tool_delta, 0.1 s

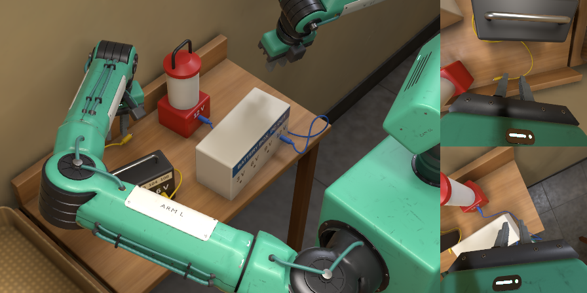R 132 1112 1193, -18 95 27, 85 1 52, 22. L -216 1182 1050, -9 100 -1, -91 -9 -40, 24. Base. Camera 1311, 1 76 65, 100 -1 0

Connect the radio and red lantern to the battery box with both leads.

R507516500499500500500 L483491514501490530500 B500500500
